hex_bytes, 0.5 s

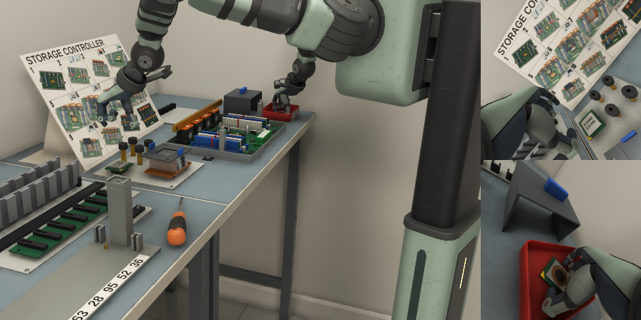R 142 484 1691, -6 100 -3, -37 1 93, 32, tips 13 9 92, 13 71 93, 5 37 54, -8 36 48. L -274 374 1171, 1 100 0, 93 0 -36, 34, tips 13 -8 93, 13 -71 95, 5 -36 63, -8 -34 56. Base. Camera 481, 1 36 93, 100 -2 0

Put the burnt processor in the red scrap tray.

8157FC6E98008008008DC7F27FC7F88047E77FE8007FE8428007F082D81B7F8929800800800B457F48047FC7F98097E780A8008038007FA805800800800
